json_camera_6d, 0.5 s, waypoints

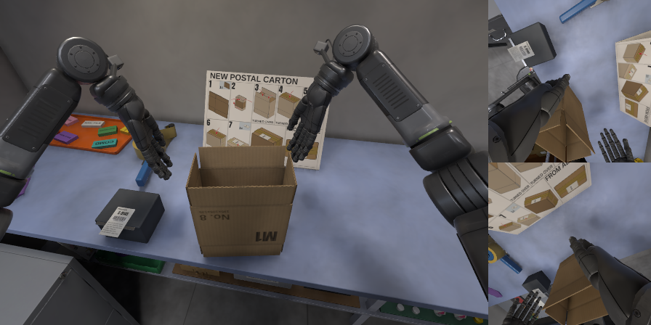R 67 -82 550, -91 39 12, 36 63 69, 30, tips 55 104 74, 27 143 97, 4 153 102, -18 145 97, -40 122 85. L -130 -58 525, 92 19 35, 35 -78 -52, 28, tips 55 -104 74, 26 -141 101, 4 -153 102, -17 -145 98, -40 -122 85. Base. Head -2 37. Camera 1360, 0 -75 -66
{"right": {"position": [0.067, -0.082, 0.550], "rotation": [-0.190, -0.670, 0.718, 0.359, 0.633, 0.686], "gripper": 0.030, "thumb": [0.055, 0.104, 0.074], "index": [0.027, 0.143, 0.097], "middle": [0.004, 0.153, 0.102], "ring": [-0.018, 0.145, 0.097], "little": [-0.040, 0.122, 0.085]}, "left": {"position": [-0.130, -0.058, 0.525], "rotation": [-0.173, -0.597, 0.783, 0.353, -0.780, -0.517], "gripper": 0.028, "thumb": [0.055, -0.104, 0.074], "index": [0.026, -0.141, 0.101], "middle": [0.004, -0.153, 0.102], "ring": [-0.017, -0.145, 0.098], "little": [-0.040, -0.122, 0.085]}, "base": [0.000, 0.000, 0.000], "head": [-0.031, 0.653]}

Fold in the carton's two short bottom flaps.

{"right": {"position": [0.111, -0.075, 0.425], "rotation": [0.020, -0.788, 0.615, 0.037, 0.615, 0.788], "gripper": 0.029, "thumb": [0.055, 0.104, 0.074], "index": [0.027, 0.142, 0.098], "middle": [0.004, 0.154, 0.102], "ring": [-0.018, 0.145, 0.097], "little": [-0.039, 0.122, 0.086]}, "left": {"position": [-0.125, -0.064, 0.415], "rotation": [-0.133, -0.745, 0.653, 0.059, -0.664, -0.746], "gripper": 0.028, "thumb": [0.056, -0.103, 0.074], "index": [0.027, -0.143, 0.097], "middle": [0.004, -0.153, 0.102], "ring": [-0.017, -0.145, 0.098], "little": [-0.040, -0.123, 0.085]}, "base": [0.000, 0.000, 0.000], "head": [-0.031, 0.653]}
